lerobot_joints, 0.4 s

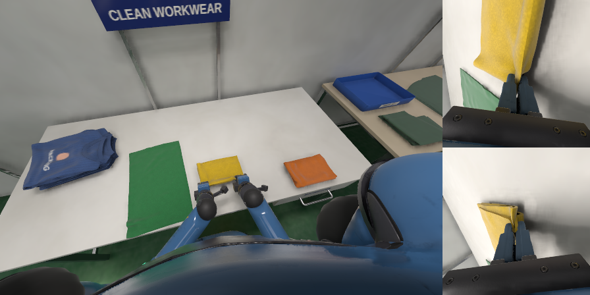R joints -15 -29 126 -13 -54 -71, 403 -169 848, 69 0 -72, -72 0 -69, 8. L joints -51 -14 115 -34 -73 143, 403 8 848, 69 0 -72, -72 0 -69, 8. Torso joints 681. Base. Head -12 55. Camera 101 -15 1596, 56 -12 -82, -21 -98 0
{"right_j1.pos": -15.3, "right_j2.pos": -29.2, "right_j3.pos": 125.6, "right_j4.pos": -12.9, "right_j5.pos": -54.2, "right_j6.pos": -71.1, "right_grip.pos": 8, "left_j1.pos": -51.0, "left_j2.pos": -13.9, "left_j3.pos": 114.9, "left_j4.pos": -34.4, "left_j5.pos": -73.2, "left_j6.pos": 143.0, "left_grip.pos": 9, "t1.pos": 681.4, "forward.pos": 0.0, "left.pos": 0.0, "turn_left.pos": 0.0, "pan.pos": -12.1, "tilt.pos": 55.0}

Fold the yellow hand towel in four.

{"right_j1.pos": -15.6, "right_j2.pos": -30.0, "right_j3.pos": 125.8, "right_j4.pos": -13.4, "right_j5.pos": -53.4, "right_j6.pos": -70.6, "right_grip.pos": 24, "left_j1.pos": -51.5, "left_j2.pos": -14.4, "left_j3.pos": 115.4, "left_j4.pos": -34.5, "left_j5.pos": -73.4, "left_j6.pos": 143.4, "left_grip.pos": 24, "t1.pos": 681.3, "forward.pos": -0.1, "left.pos": 0.1, "turn_left.pos": 0.0, "pan.pos": -12.1, "tilt.pos": 55.0}
